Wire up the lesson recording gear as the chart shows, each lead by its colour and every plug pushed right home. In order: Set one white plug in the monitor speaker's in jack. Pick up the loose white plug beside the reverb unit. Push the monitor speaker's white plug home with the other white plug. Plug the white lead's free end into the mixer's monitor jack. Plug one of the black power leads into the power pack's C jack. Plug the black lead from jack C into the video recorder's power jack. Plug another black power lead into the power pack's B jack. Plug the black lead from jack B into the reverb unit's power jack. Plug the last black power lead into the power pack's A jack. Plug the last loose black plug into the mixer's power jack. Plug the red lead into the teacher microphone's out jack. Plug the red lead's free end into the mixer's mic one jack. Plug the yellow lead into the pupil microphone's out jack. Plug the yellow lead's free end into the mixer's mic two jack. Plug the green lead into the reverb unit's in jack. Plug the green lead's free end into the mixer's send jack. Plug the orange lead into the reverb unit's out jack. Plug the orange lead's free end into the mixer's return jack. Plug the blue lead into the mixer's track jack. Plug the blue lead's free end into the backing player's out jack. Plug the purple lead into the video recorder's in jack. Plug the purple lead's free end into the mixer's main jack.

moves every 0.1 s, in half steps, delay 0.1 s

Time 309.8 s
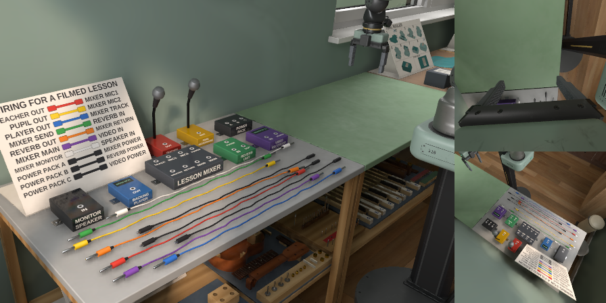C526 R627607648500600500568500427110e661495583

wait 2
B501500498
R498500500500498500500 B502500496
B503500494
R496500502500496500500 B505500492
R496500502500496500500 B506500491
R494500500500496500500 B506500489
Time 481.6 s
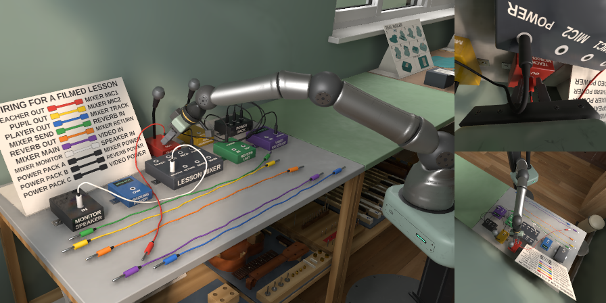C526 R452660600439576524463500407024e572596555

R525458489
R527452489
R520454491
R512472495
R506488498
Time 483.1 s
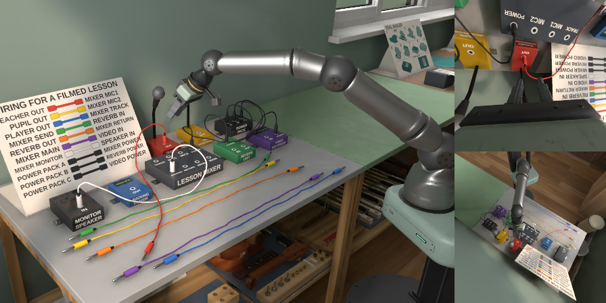C526 R459632591447583519450487414030e577586553

R504480424471522488500
R504492416470522490500
R502498414472522491500
R503502412472522491500
R506504414470522490500
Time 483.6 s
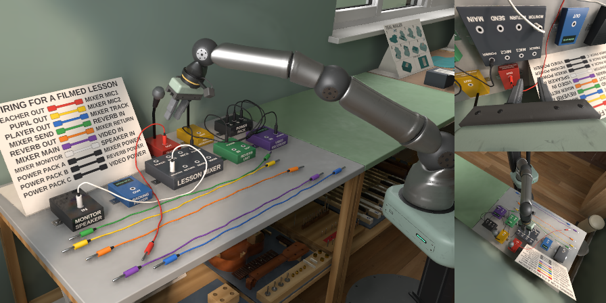C526 R461630569458591505431472433030e573593549

R509500410470520490500
R511502412472520491500
R510502414472522491500
R513498413470522490500
R511500412470522490500
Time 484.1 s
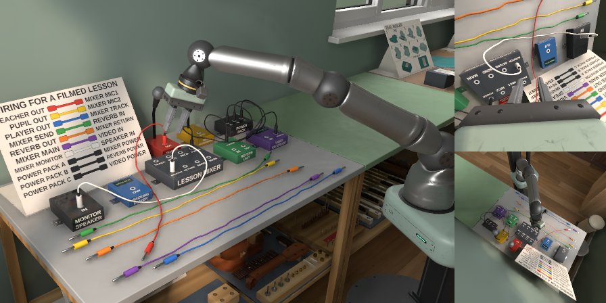C526 R464630544466593488417464458030e572594543

R509498412472522491500
R507500412470520490500
R504500414471520488500
R504498414473522489500
R500500414472522491500
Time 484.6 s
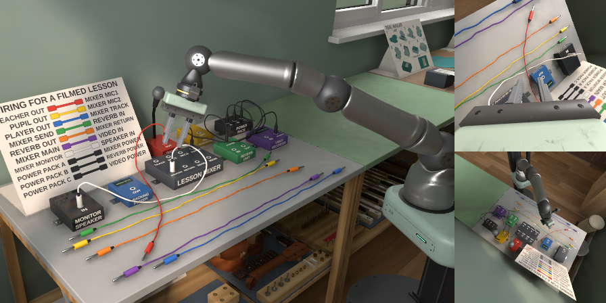C526 R466630520471591470407466486030e571596538

R500498414470522492500
R497500414470522490500
R495504414470522490500
R490512415472522491500
R490520419472522491500
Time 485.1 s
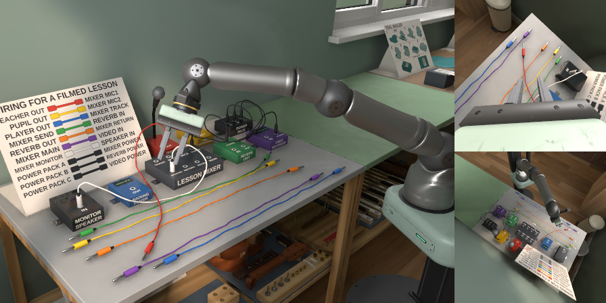C526 R465630496471583452404475515030e571597532

R490534425470522490500
R491546435470522492500
R495558450472522493500
R498568464472520491500e507490490
R499572476474520491500
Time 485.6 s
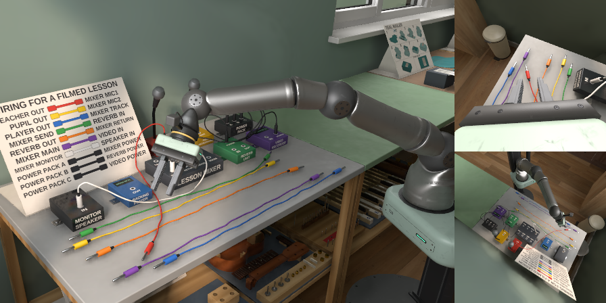C526 R463644480467571438408491539030e572596527

R499574488478516493500
R498570494484512495500
R498554498
R500534498498502500500
R500516502
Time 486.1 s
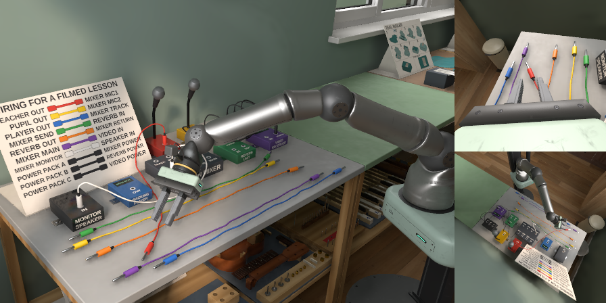C526 R463660478463564433412500548030e571598529

hold
hold
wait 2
R495502490
R487506479
R480514469
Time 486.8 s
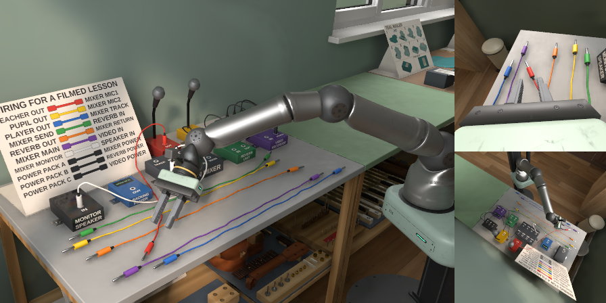C526 R462661476463564433412500548030e570601527

R476516463500498500500
R480524463
R485528473
R491526485
R496522494
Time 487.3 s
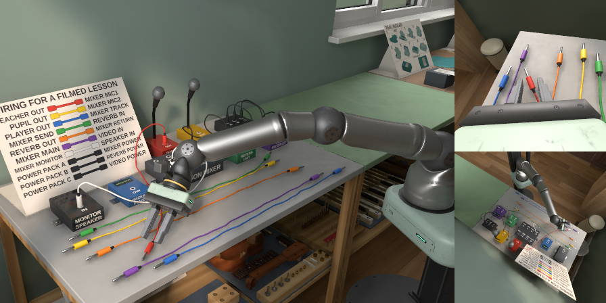C526 R457667468464565433412500547030e566615523

R498516498
R498512498
R498508498
hold
hold
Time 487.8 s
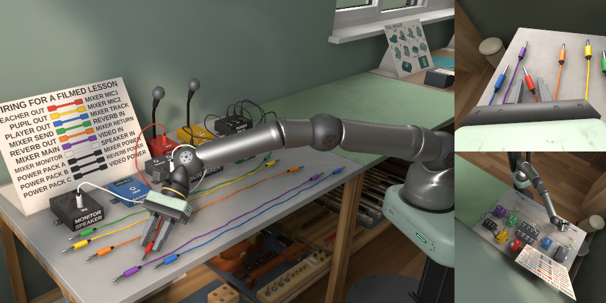C526 R457671468464564433412500548029e566617523

hold
R500504500500500500471
hold
hold
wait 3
R500488500502500500500
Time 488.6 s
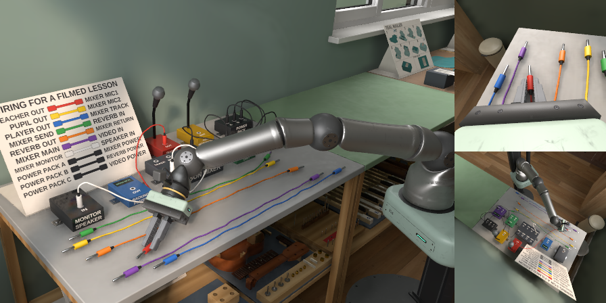C526 R457671468463564432412500548013e566616523

R502470500504498500500
R508440500512494501500
R514422505520490501500
R525408511526486501500
R535408520530482502500
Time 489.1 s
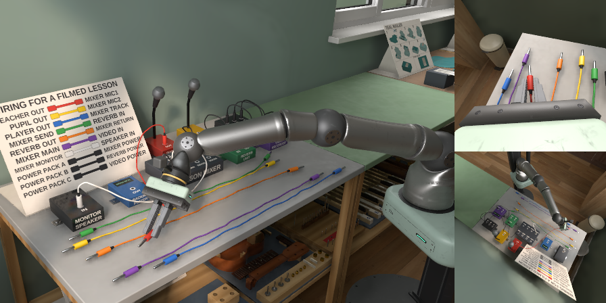C526 R458659468466569437410495544013e567612522

R541406528532482502500
R544410540532482502500
R543414554532482502500
R539424566532482502500
R532438580534482502500
